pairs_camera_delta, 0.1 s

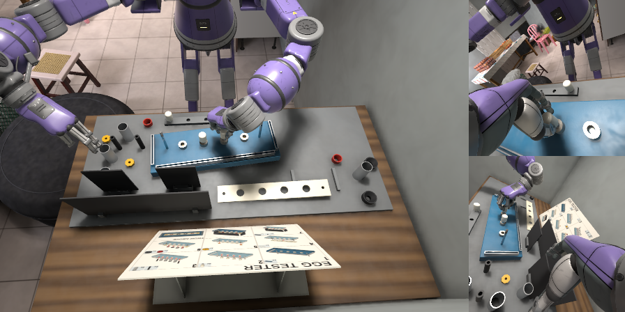R -404 -49 671, -1 49 87, 88 42 -23, 96, tips 15 -12 123, 23 106 124, 6 106 125, -10 40 66. L -34 -79 840, -2 50 87, 68 64 -35, 17, tips 15 -30 124, 25 -62 125, 5 -63 124, -10 -43 56. Base. Camera 797, 1 -49 -87

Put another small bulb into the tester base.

R: position x=+0 y=+0 z=+0 rotation rx=+0.0 ry=+0.1 rz=+0.0 thumb thumb_x=+0 thumb_y=+0 thumb_z=+0 index index_x=+0 index_y=+0 index_z=+0 middle middle_x=+0 middle_y=+0 middle_z=+0 ring ring_x=+0 ring_y=+0 ring_z=+0 | L: position x=-1 y=-1 z=+2 rotation rx=+0.3 ry=+8.5 rz=+14.7 grip=-14 thumb thumb_x=+0 thumb_y=-1 thumb_z=+0 index index_x=+0 index_y=+1 index_z=+0 middle middle_x=+0 middle_y=+1 middle_z=+0 ring ring_x=+0 ring_y=+0 ring_z=+0
